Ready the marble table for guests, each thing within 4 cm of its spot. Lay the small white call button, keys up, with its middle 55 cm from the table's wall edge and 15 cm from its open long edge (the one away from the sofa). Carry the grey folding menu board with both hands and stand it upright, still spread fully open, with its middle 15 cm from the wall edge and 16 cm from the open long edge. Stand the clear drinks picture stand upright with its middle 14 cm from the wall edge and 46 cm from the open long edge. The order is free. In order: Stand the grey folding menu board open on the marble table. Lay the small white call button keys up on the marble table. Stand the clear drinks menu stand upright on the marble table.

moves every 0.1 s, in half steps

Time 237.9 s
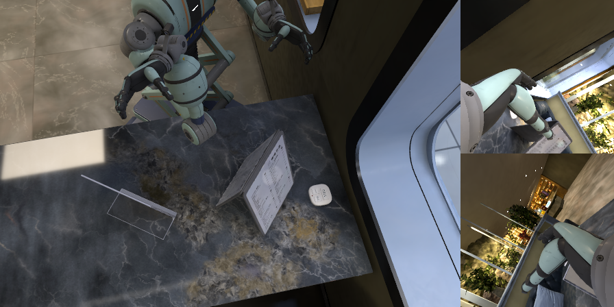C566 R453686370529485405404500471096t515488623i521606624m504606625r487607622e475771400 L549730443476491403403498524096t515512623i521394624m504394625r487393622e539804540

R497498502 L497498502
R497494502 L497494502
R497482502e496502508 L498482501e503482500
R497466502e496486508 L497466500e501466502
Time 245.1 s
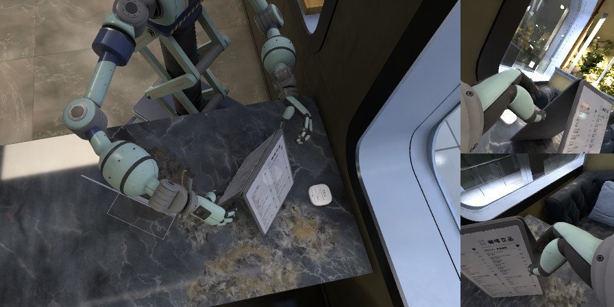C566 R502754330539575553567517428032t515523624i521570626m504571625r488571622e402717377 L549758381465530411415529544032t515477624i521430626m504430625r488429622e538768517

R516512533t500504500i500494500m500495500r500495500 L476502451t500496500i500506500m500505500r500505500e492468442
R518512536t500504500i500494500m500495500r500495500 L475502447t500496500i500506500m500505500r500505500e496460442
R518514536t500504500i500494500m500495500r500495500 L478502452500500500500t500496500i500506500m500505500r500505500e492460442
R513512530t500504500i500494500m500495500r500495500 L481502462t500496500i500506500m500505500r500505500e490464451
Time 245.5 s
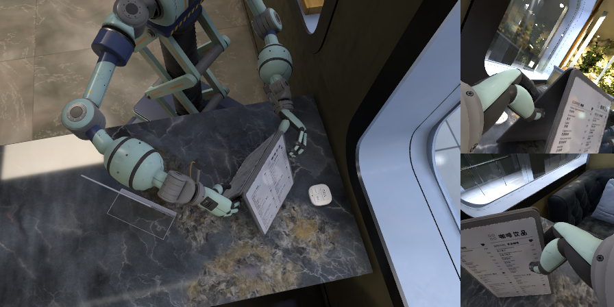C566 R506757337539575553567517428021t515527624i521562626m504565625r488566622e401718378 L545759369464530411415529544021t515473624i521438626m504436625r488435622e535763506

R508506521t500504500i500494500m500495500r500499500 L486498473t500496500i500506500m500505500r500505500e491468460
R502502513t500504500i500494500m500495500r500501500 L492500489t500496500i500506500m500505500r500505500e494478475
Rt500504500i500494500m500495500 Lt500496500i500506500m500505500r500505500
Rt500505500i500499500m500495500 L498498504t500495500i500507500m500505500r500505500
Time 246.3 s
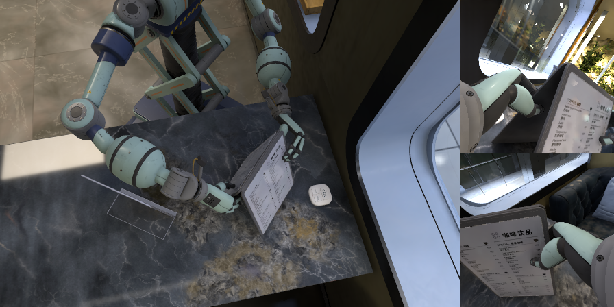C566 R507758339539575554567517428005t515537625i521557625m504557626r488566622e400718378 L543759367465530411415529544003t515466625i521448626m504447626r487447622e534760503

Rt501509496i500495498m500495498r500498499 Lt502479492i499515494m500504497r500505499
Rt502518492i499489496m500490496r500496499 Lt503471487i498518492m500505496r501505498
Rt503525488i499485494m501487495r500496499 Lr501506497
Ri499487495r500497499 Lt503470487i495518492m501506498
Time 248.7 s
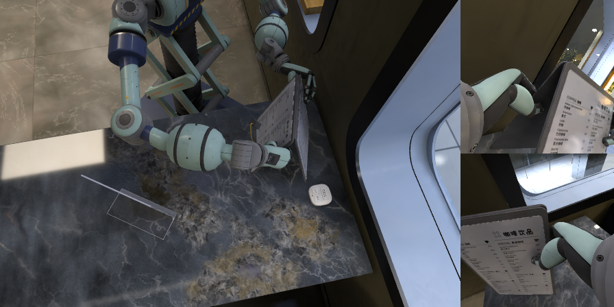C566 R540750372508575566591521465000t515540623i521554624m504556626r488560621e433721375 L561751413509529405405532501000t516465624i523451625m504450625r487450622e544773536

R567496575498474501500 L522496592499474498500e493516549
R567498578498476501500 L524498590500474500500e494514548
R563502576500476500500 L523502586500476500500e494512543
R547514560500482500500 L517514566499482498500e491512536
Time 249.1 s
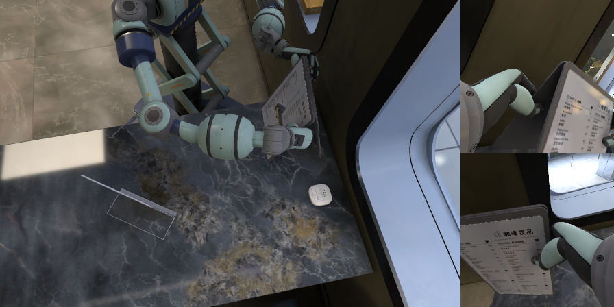C566 R554750388495575566596522484000t515540623i521554624m504556626r488560621e451722379 L568751432527530408407532483000t516465625i523451625m504450625r487450622e542777548

R524530534499490498500 L508530536499490498500e490510524
R505536514 L499536513e490508510
R498528504500500500500 L495528503e493504500
R495516503 L496516501500498500500e497500495
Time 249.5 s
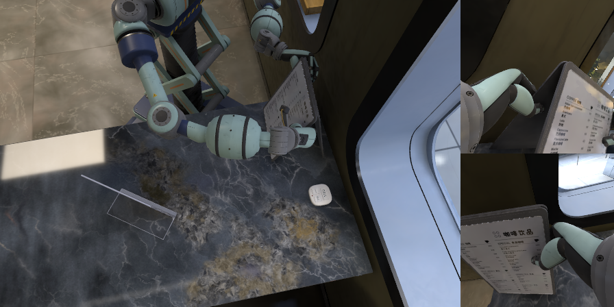C566 R558758392492575566597521488000t515540623i521554624m504556626r488559621e456725381 L570758437531529409408533479000t516465624i523451625m504450625r487450622e539779554

Li496519491r502506497e501498492
hold
R497498502
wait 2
R497498502
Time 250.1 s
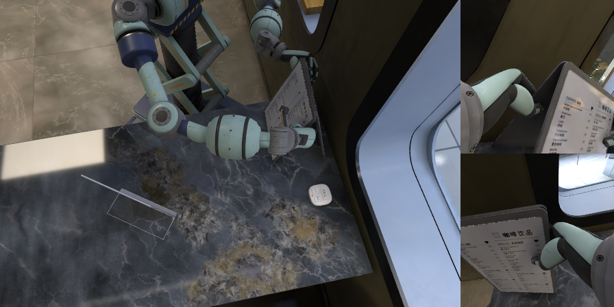C566 R558758392492575566597521488000t515540623i521554624m504555626r488559621e456725381 L570759437531529410408533479000t515465624i522451625m504449625r488450622e539779553

L497498500
hold
hold
R497500502t503517493i500491496m500491495 L497502500t502477491i498514494m500502499r501505497
R497502502t501506498i500497499m500497499r500499500 Lt501492498i499505499m500501500r500502499
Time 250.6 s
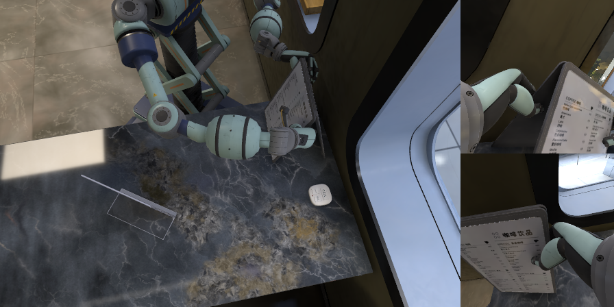C566 R558758392492575566597521488000t515539623i521553624m504555626r488559621e456725381 L570759437531529409408533479000t515465624i519450625m504449625r488449622e539779553

Rt500499500i500501500m500501500r500501500 Lt500501500i501500500m500499500r500499500
Li502499500
Ri500501500m500501500r500502500 Lm500499500r500499500
Rt500500499i500501500m500501500 Lt500500499i500499501m500499500r500499500
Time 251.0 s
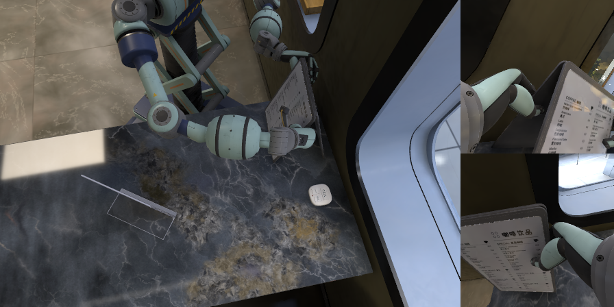C566 R558758392492575566597521488004t515537624i521555624m504557626r488560621e456725381 L570759437531529410408533479003t515467625i521450625m504448625r488449622e538780553

Rt500498500i500503500m500503500r500503500 Lt500502500i501496501m500497500r500497500
Rt500493500i500507500m500509499r500507500 Lt500505499i501488501m500492500r500492500
Rt500489501i500511501m500510500r500510501 Lt500508500i500484499m500489500r500492499
Rt500487501i500513501m500511500r500512501 L498498501t500509500i499484500m500488500r500491499
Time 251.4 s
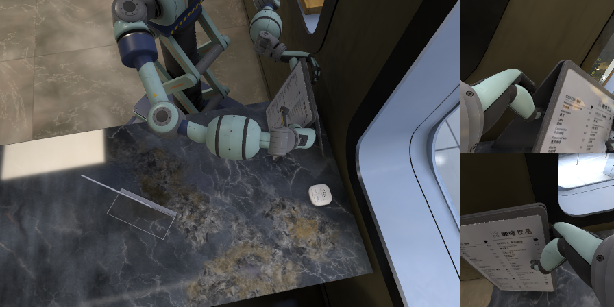C566 R558759392491575566597522488021t515529624i521564625m504567626r488569621e456725381 L570759436531529410408532479021t515473624i522437626m504439625r488441621e538780553

Lt500509500i499489499m500488500r500490500
Rr500503500 Lr500489501
Lt500502500
R497496500r500498500 L496498505t500499500r500496500
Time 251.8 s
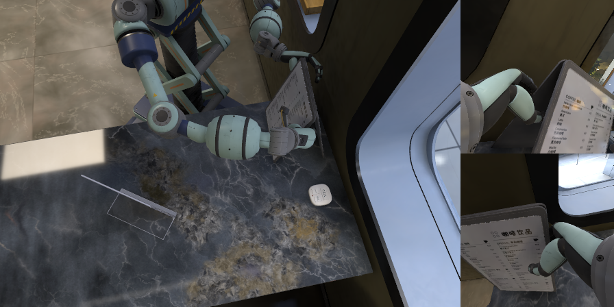C566 R558759392492575566597522488034t515522624i521571625m504572626r488575622e456725381 L570759436531529410408532479036t515480624i521429625m504429625r488429622e538780553

R499484488r500497500 L489496522t500498500
R503470473 L482496544t500498500
R505458458 L475494566
R505454451 L471494577e500494563
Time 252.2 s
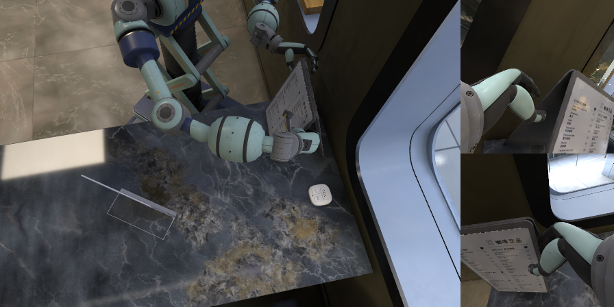C566 R559752384492575566597522488034t515522624i521571625m504572626r488572622e459722382 L566758447531529410408532478034t515478624i521429625m504429625r488428622e537780561

R503458459 L473494565
R502470474 L480496545
R498486490 L490498521
hold
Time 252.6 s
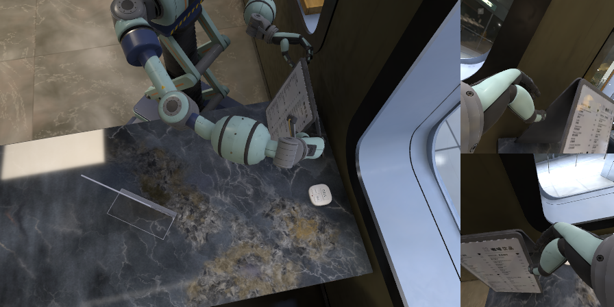C566 R560747378491575566597522488034t515522624i521571625m504572626r488572622e465717384 L563758456531529410408532478034t515478624i521429625m504429625r488428622e536779571

hold
hold
L497498502
hold
R495498503
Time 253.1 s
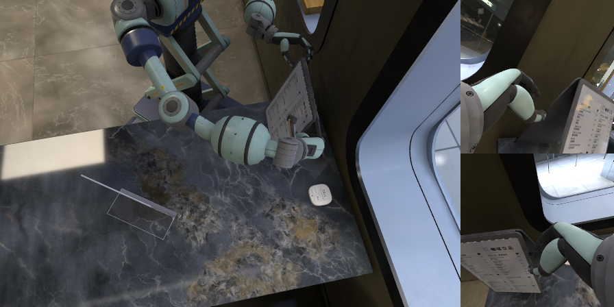C566 R560747378491575566597522488034t515522624i521571625m504572626r488572622e465717384 L563758456531529410408532478034t515478624i521429625m504429625r488428622e536780571

hold
R496498505
hold
hold
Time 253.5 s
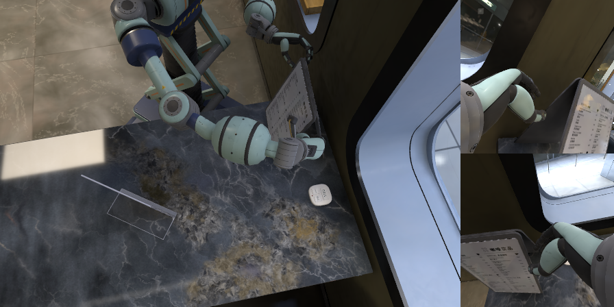C566 R561747378491575566597522488034t515522624i521571625m504572626r488572622e465717385 L563758456531529410408532478034t515478624i521429625m504429625r488428622e536780571

hold
Rt500499500i500502500m500499499
Rt500492501i499510502m500491495r500495498
Rt500480501i497522501m501476477r500481486
Rt500472499i495526499m502476462r501470467
Rt500474497i495523496m502485462r502475454
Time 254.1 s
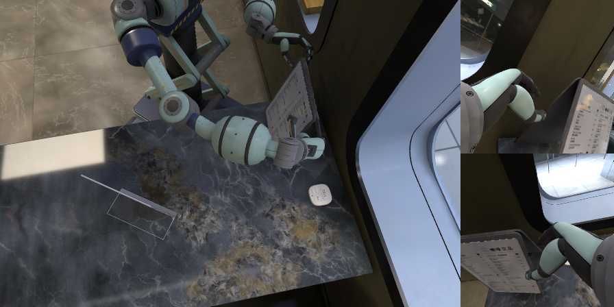C566 R561747378491575566597522488052t515504626i518593627m505548602r488551605e465717385 L563758456531529410408532478034t515478624i521429625m504429625r488428622e536780571

Ri497513497m501495477r502490462
Rm500498490r501498482
Rm500499494r501500494
Rr500500497
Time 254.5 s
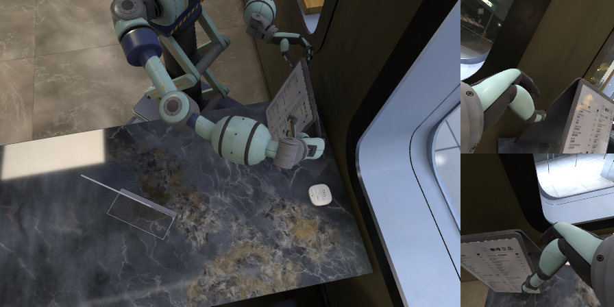C566 R561747378491575566597522488072t515488623i515606624m506543577r490539569e465717385 L563758456531529410408532478034t515478624i521429625m504429625r488428622e536780571

hold
hold
hold
hold
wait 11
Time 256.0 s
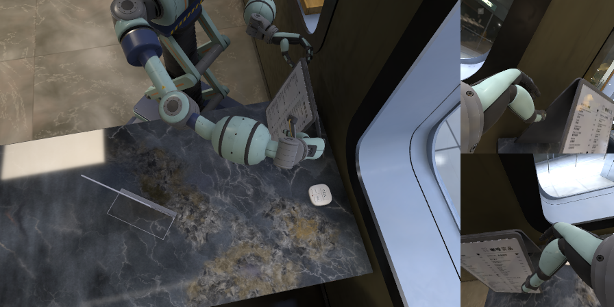C566 R561747378491575566597522488072t515488623i515606624m506543575r490540566e465717385 L563758456531529410408532478034t515478624i521429625m504429625r488428622e536780571

R502500503492500496500 L485498518
R509502503483500493500 L472496534
R514504502473502492500 L470496538e498494526
R517506500468502488500 L475496530
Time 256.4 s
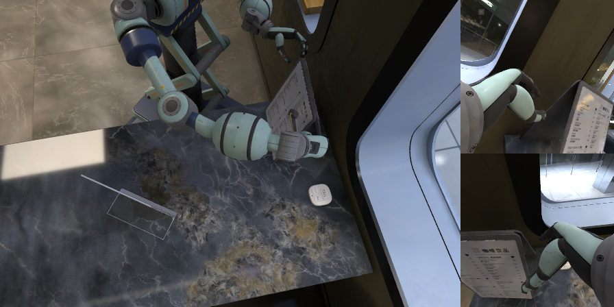C566 R564749377496584553598515485072t515488623i515606624m506543575r490540566e464717384 L559757462531529410408532478034t515478624i521429625m504429625r488428622e534779576

R519512496465502488500 L485498518
R518516495465502488500
R514518495464502486500
R507520495464500486500e503502500
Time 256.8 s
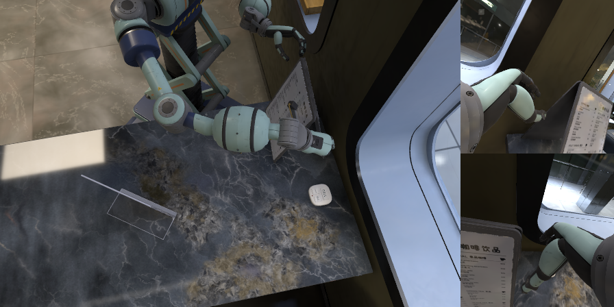C566 R569753374504596529598501481072t515488623i515606624m506543575r490540566e461717383 L558757463531529410408532478034t515478624i521429625m504429625r488428622e534779578

R501524494462500487500
R500526493464500486500
R494534492465498488500
R490538490465496488500
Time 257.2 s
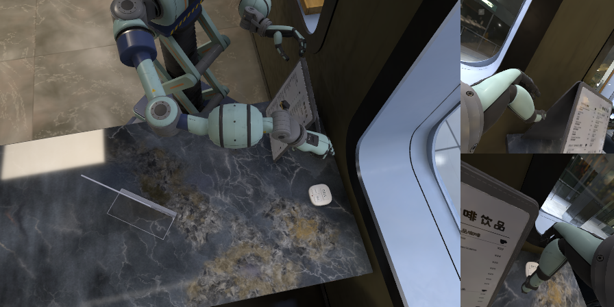C566 R570759371512599504598489483072t515488623i515606624m506543575r490540566e455718380 L558757463531529410408532478034t515478624i521429625m504429625r488428622e534779578

R488542486463496489500
R485548486464494491500
R485550486465490492500
R486556483465486492500
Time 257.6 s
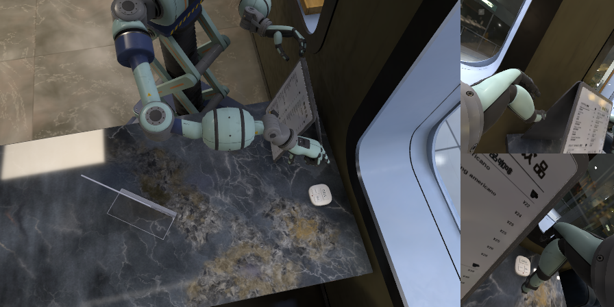C566 R568771366520595475597478495072t515488623i515606624m506543575r490540566e450723379 L558757463531529410408532478034t515478624i521429625m504429625r488428622e534779578

R491556484467484494500
R493558483466482497500
R499556484467480498500
R507556485470478502500e537520518
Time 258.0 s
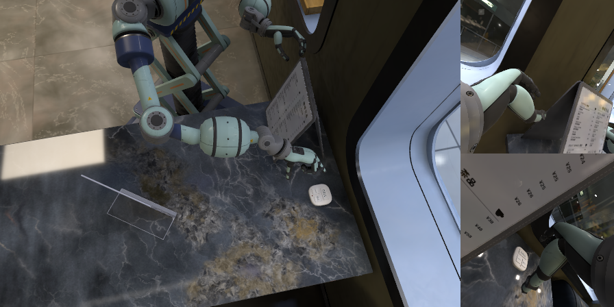C566 R568783361527586456596478515072t515488623i515606624m506543575r490540566e448730380 L558757463531529410408532478034t515478624i521429625m504429625r488428622e534779578

R514554488471476503500e546514521
R518550487471476503500e553512524
R521552492472476505500e564508529
R525548494475476506500e577500534
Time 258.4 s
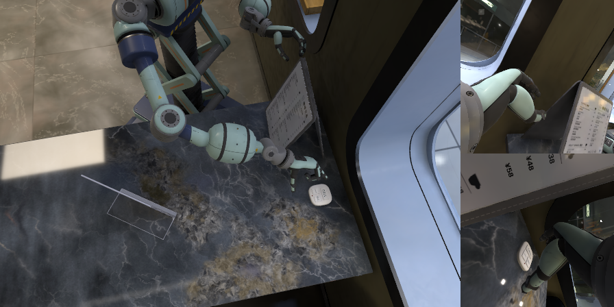C566 R574795357533576444592487537072t515488623i515606624m506543575r490540566e455732383 L558757463531529410408532478034t515478624i521429625m504429625r488428622e534779578

R528544498475476506500e582490540
R524540500477478506500
R515530504483484504500
R507510503487490502500
